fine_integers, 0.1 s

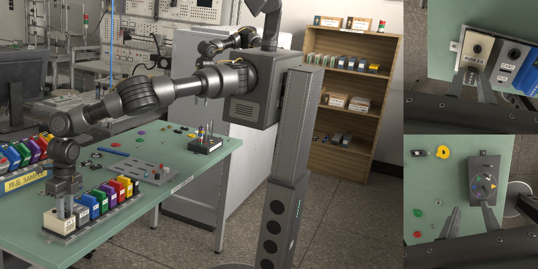R 504 -321 243, 0 0 -100, -97 -24 0, 39. L 373 730 91, -2 0 -100, 5 -100 0, 25. Base. Camera -518 1531 761, 45 -84 -31, -86 -50 9
50377,-32088,24276,24686,-19382,-16,3859,37313,72974,9109,31387,792,-274,2475,0,0,0

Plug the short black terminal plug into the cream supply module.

50377,-32083,24252,24684,-19383,-19,3859,37340,72889,10184,31391,771,-311,3075,2,0,6
